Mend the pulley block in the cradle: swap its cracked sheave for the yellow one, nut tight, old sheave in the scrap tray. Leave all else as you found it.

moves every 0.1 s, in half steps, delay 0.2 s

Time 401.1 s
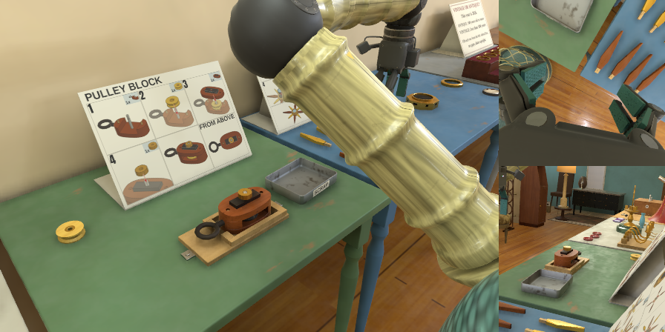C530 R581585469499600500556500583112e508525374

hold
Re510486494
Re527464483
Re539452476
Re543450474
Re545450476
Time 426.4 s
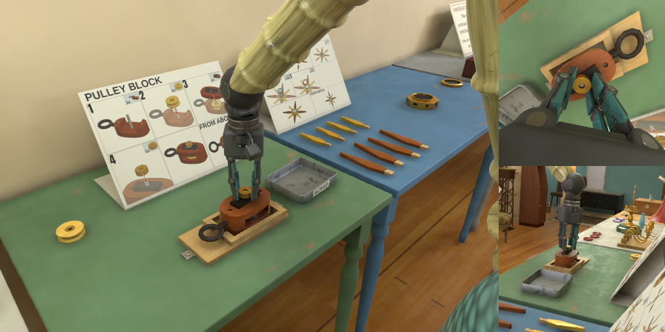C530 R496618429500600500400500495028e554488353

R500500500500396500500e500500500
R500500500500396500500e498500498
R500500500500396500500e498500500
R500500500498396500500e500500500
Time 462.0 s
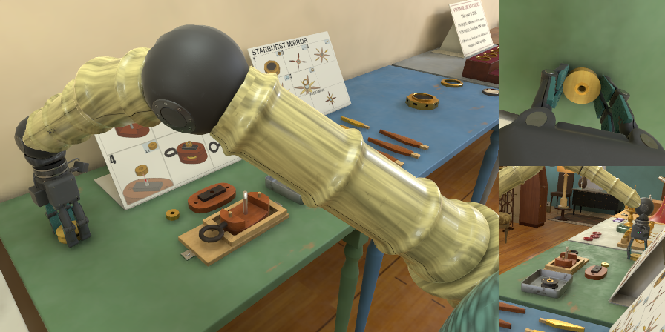C530 R398639419500600500575500434055e486534353

R520470501500500500490
R544454504e534456490
R574452509e552434498
R595456510e564426497
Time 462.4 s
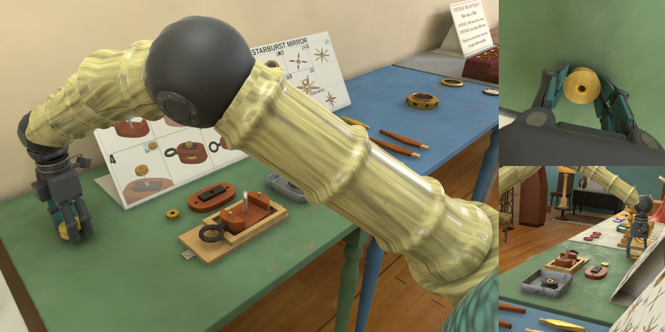C530 R403633420500600500575500434055e489529351

R603460509e564430491
R605466509e568434499
R605468511e570436503
R607468511e559448485
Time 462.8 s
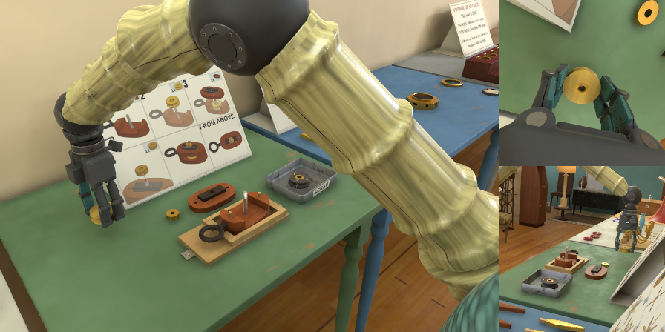C530 R424625421499600500575501434055e504513350

R607470511e555456477
R607472511
R607474513
R607474513
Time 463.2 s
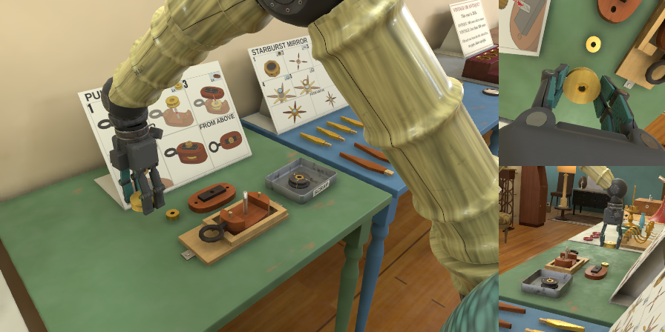C530 R447619424499600500575501434055e517502347

R607476511e555466481
R607478511e547472474
R609480511e532482460
R609484511e533484466
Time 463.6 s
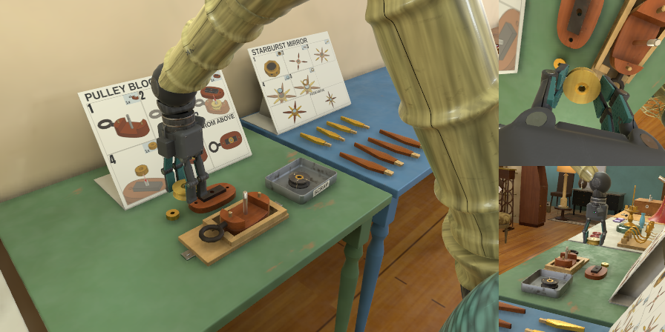C530 R470614426499600500575501434055e530494343

R607490511e537482478
R593502510e517492479
R564514507e495504484
R532516503e490506492
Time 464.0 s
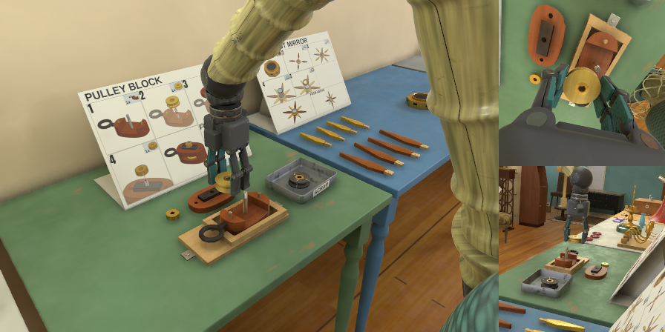C530 R492612429499600500575501434055e537491338

R514508501
hold
hold
R498500500
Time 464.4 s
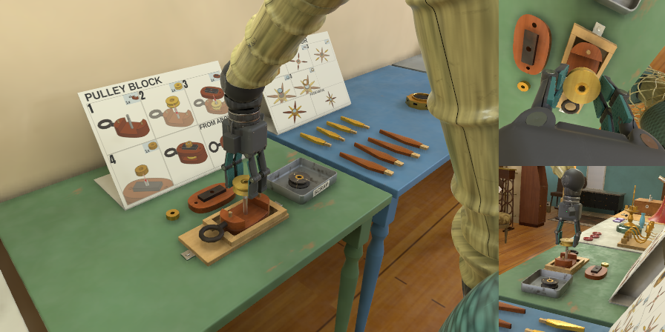C530 R497615429500600500575500434055e536491337

hold
hold
R496500498
hold
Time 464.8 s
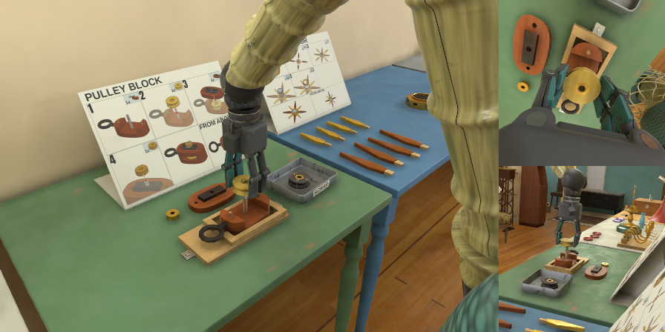C530 R497615429500600500575500434055e536491337

hold
hold
R500508502
R500516502
R500526500
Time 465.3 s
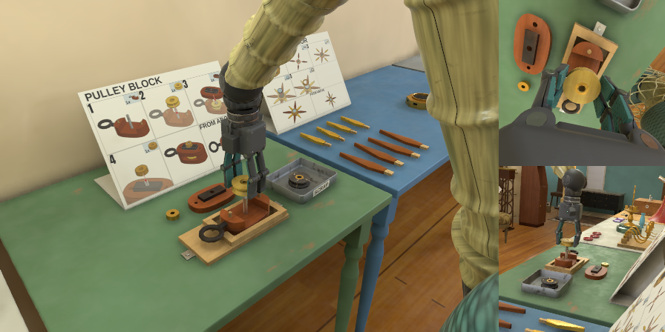C530 R496615429500600500575500434055e535491337

R500532498
R502542500
R502548502
R502546500
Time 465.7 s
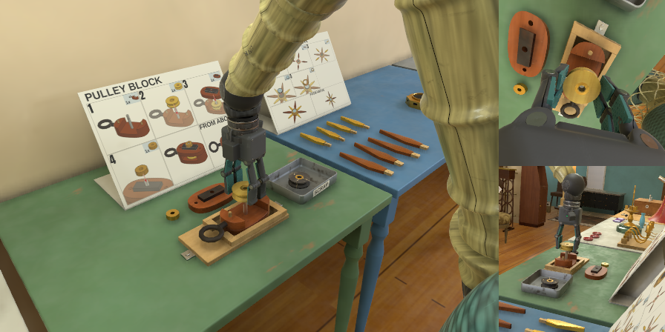C530 R496620429500600500575500434055e533492340

R500540500
R500528500
R500520500
R500510500
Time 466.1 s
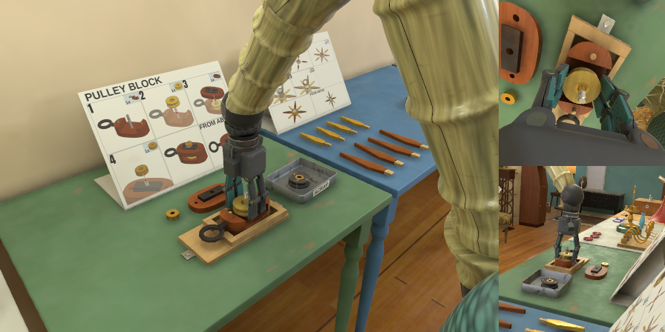C530 R496631429500600500575500434055e529494346

hold
R500506500
hold
R500506500500500500537
hold
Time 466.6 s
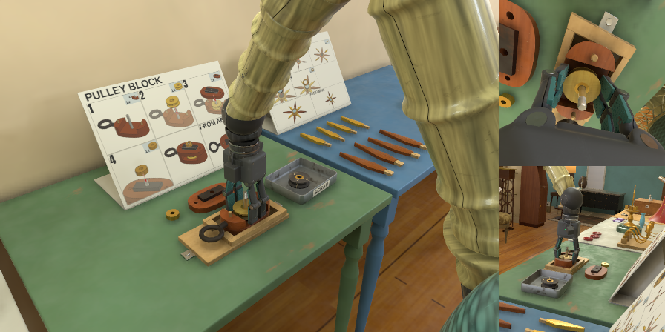C530 R496632429500600500575500434055e529494346

hold
hold
R500496498
hold
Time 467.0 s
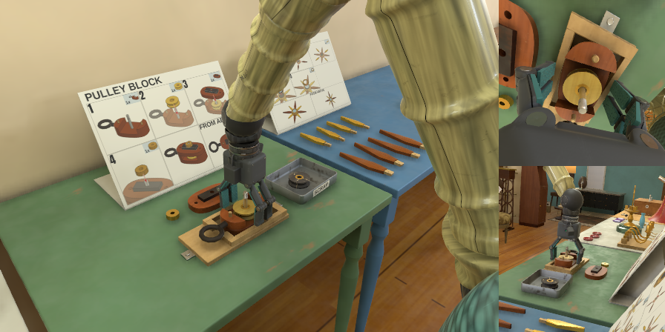C530 R496633429500600500575500434092e529495347

hold
R502500500
R502494500
R500474500
R496452502
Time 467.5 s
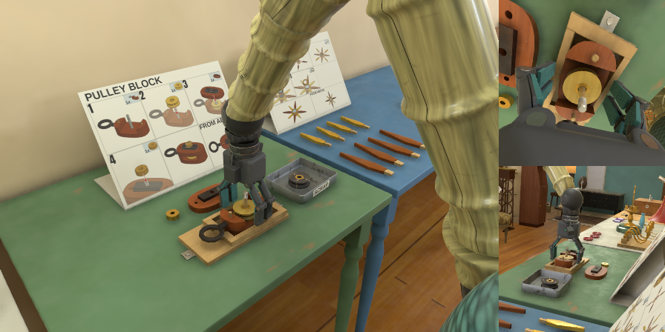C530 R496633429500600500575500434092e529494346

R487432513500502500500
R473424527500506500500
R456438546500508498500
R443464561500508498500
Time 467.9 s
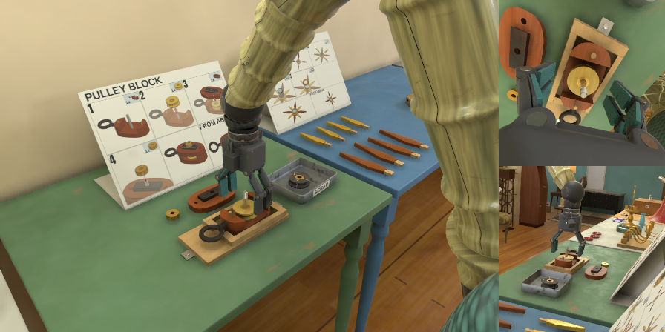C530 R494621431499600500575501433092e532493341

R435494571500508500500
R437520569500508500500
R445546559500508500500
R456562546500508502500
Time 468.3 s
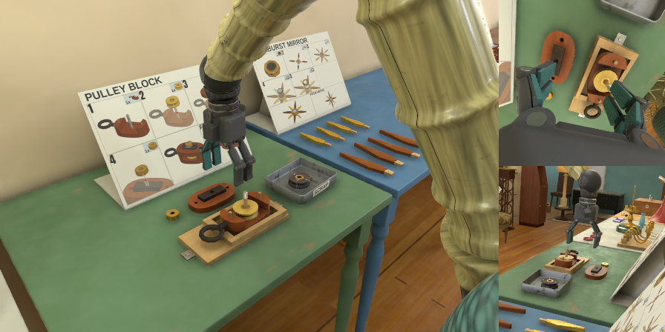C530 R483615444500600500570500429092e522499351

R475560529502506502500
R491546512
R496524500
R500510498
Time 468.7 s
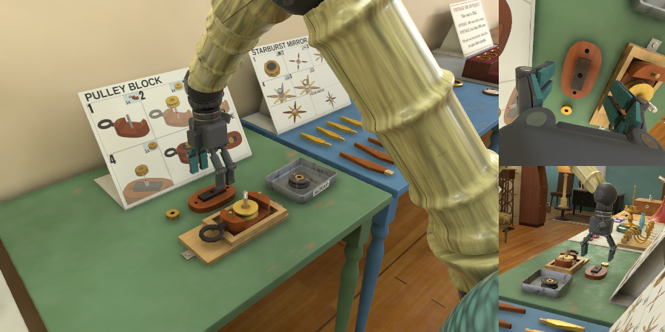C530 R475626453501600500567499426092e514505360

hold
hold
R500500500
R498500500
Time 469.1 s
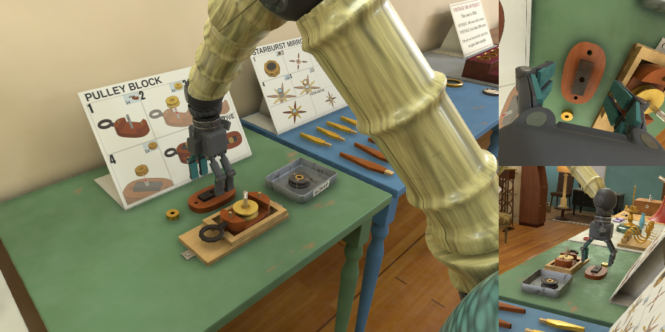C530 R475629453500600500567500426092e514506361

R500502500
R500516500500498500500
R500532500
R500540500
R500538498
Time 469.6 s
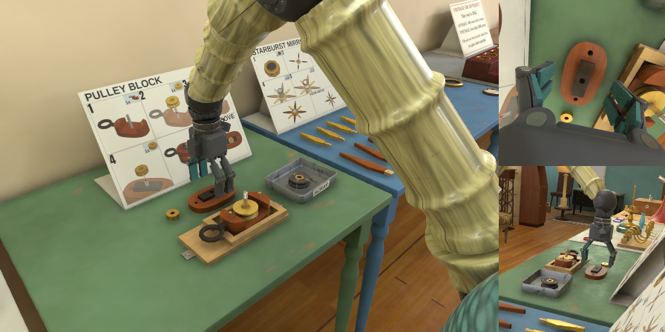C530 R475632453500600500568500426092e513507362

R500528498
R502522500
R502512500
R500504500
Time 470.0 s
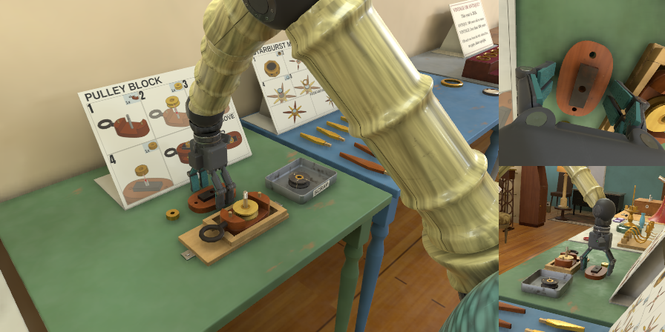C530 R475639453500600500568500426092e511509365

hold
hold
R500500500500498500460
R500498500500498500460
R500498500500500500460e506498504
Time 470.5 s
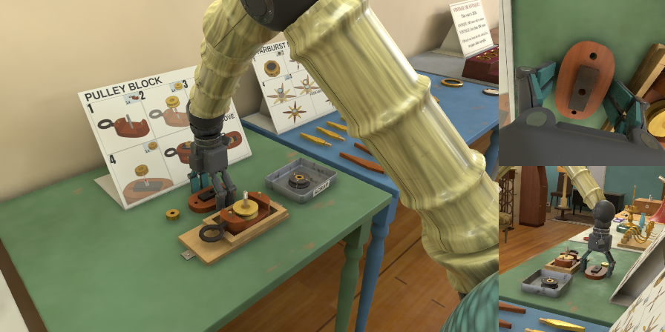C530 R475640453500600500568500426092e511509365

R500500498500502500460e504498504
R500500498500500500490
R500500498500500500490
R500496500500500500490
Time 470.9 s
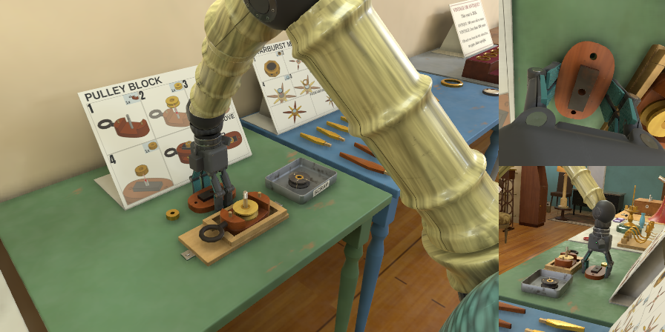C530 R475640453500600500568500426077e511509366

R500476500
R502450496
R510426490500496500500
R517412481500494500500
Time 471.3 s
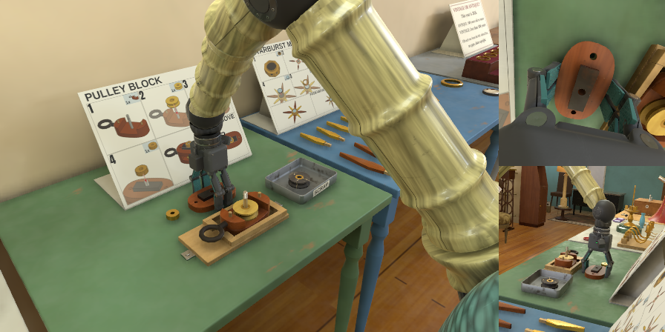C530 R475637453500600500568500427077e513507363

R529414469500494500500
R538424456500494500500
R550442444500492500500
R557460437498492498500
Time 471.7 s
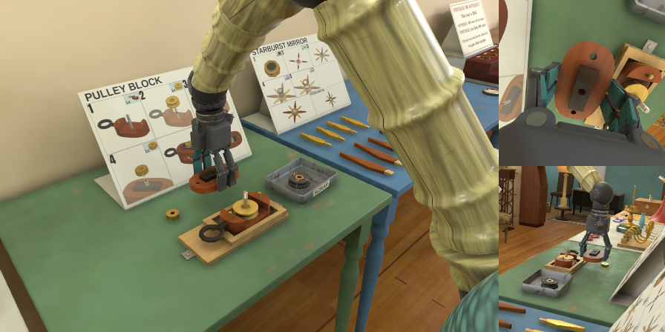C530 R479619448500600501571501429077e523499352

R561480433498494498500
R557498437498494498500
R542512452
R525520473
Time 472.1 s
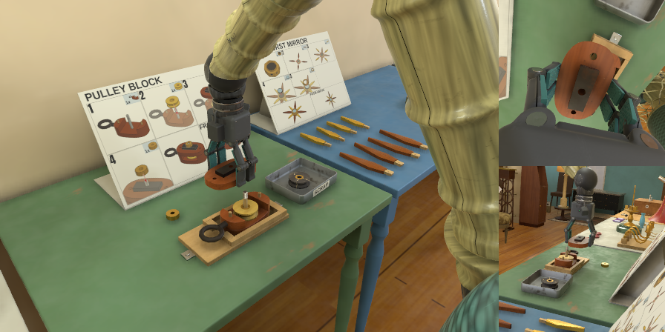C530 R491613434500600501574501433077e533493339

R511514487500500500500
hold
hold
hold
